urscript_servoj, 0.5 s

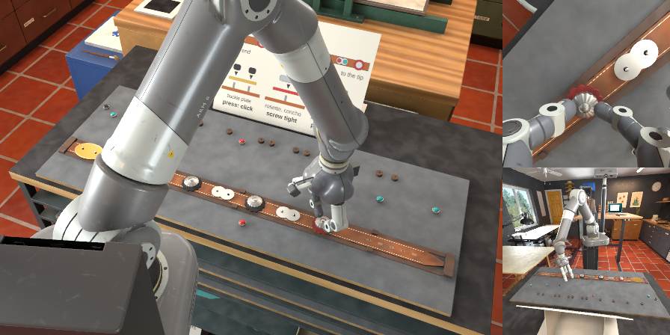R joints 39 36 -11 117 6 32 -96, 375 -350 48, 0 0 -100, 89 46 0, 21, tips 0 -25 175, 30 103 172, 0 20 177, -30 104 172. Torso joints 830. Base. Camera -344 -231 958, 69 5 -73, 7 -100 1
servoj([0.6731, 0.6312, -0.1933, 2.0488, 0.1093, 0.5615, -1.6724])
rq_move(220)
set_thumb([0.000, -0.025, 0.175])
set_index([0.030, 0.103, 0.172])
set_middle([0.000, 0.020, 0.177])
set_ring([-0.030, 0.104, 0.172])
set_torso([0.830])
set_base([0.000, 0.000, 0.0000])

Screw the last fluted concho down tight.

servoj([0.4488, 0.6852, -0.4624, 2.0448, 0.4259, 0.6310, -0.8322])
rq_move(245)
set_thumb([0.000, -0.021, 0.175])
set_index([0.030, 0.101, 0.174])
set_middle([0.000, 0.016, 0.176])
set_ring([-0.030, 0.102, 0.172])
set_base([0.000, 0.000, 0.0002])
